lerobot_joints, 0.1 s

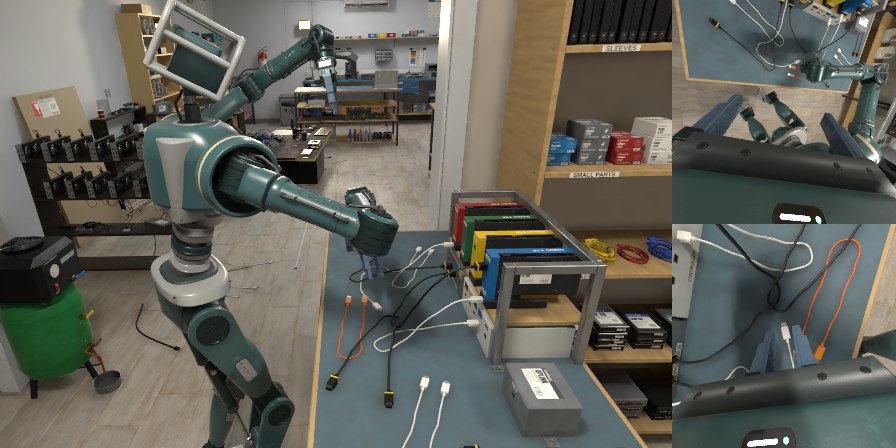R joints 62 54 -81 117 61 -111 162, 362 -304 928, -8 -45 -89, -99 17 0, 24. L joints 115 19 -75 70 -55 99 -153, 453 10 1330, -9 -43 -90, -59 -71 40, 110. Torso joints 461. Base. Camera -287 -1109 1514, 51 77 -39, 83 -56 -3
{"right_j1.pos": 62.0, "right_j2.pos": 54.0, "right_j3.pos": -81.1, "right_j4.pos": 117.5, "right_j5.pos": 60.8, "right_j6.pos": -111.0, "right_j7.pos": 161.8, "right_grip.pos": 22, "left_j1.pos": 115.2, "left_j2.pos": 18.8, "left_j3.pos": -75.3, "left_j4.pos": 69.6, "left_j5.pos": -55.3, "left_j6.pos": 98.9, "left_j7.pos": -153.1, "left_grip.pos": 100, "t1.pos": 460.7, "forward.pos": 0.0, "left.pos": 0.0, "turn_left.pos": 0.0}

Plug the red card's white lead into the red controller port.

{"right_j1.pos": 58.5, "right_j2.pos": 49.7, "right_j3.pos": -84.6, "right_j4.pos": 112.6, "right_j5.pos": 54.7, "right_j6.pos": -108.4, "right_j7.pos": 161.2, "right_grip.pos": 22, "left_j1.pos": 115.2, "left_j2.pos": 18.8, "left_j3.pos": -75.3, "left_j4.pos": 69.7, "left_j5.pos": -55.3, "left_j6.pos": 98.8, "left_j7.pos": -153.1, "left_grip.pos": 100, "t1.pos": 460.5, "forward.pos": 0.0, "left.pos": 0.0, "turn_left.pos": 0.0}
